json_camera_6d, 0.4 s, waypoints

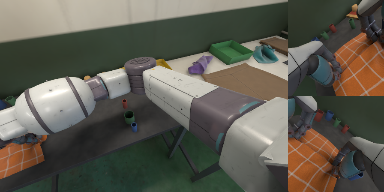R -454 174 514, 0 66 75, -52 -64 56, 0, tips 22 52 153, 30 71 153, 5 63 156. L -624 221 476, 1 66 75, 19 74 -65, 0, tips 23 -48 152, 34 -60 153, 7 -59 153. Head -32 49. Camera 530, 0 -66 -75
{"right": {"position": [-0.454, 0.174, 0.514], "rotation": [-0.852, 0.394, -0.345, -0.524, -0.640, 0.562], "gripper": 0.000, "thumb": [0.022, 0.052, 0.153], "index": [0.030, 0.071, 0.153], "middle": [0.005, 0.063, 0.156]}, "left": {"position": [-0.624, 0.221, 0.476], "rotation": [0.981, -0.151, 0.123, 0.195, 0.739, -0.646], "gripper": 0.000, "thumb": [0.023, -0.048, 0.152], "index": [0.034, -0.060, 0.153], "middle": [0.007, -0.059, 0.153]}, "head": [-0.550, 0.849]}

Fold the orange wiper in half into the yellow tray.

{"right": {"position": [-0.453, 0.162, 0.500], "rotation": [-0.852, 0.393, -0.346, -0.524, -0.640, 0.562], "gripper": 0.000, "thumb": [0.025, 0.082, 0.139], "index": [0.029, 0.058, 0.147], "middle": [0.006, 0.050, 0.149]}, "left": {"position": [-0.623, 0.209, 0.463], "rotation": [0.981, -0.150, 0.125, 0.195, 0.742, -0.642], "gripper": 0.000, "thumb": [0.025, -0.072, 0.141], "index": [0.029, -0.048, 0.146], "middle": [0.007, -0.051, 0.149]}, "head": [-0.545, 0.849]}
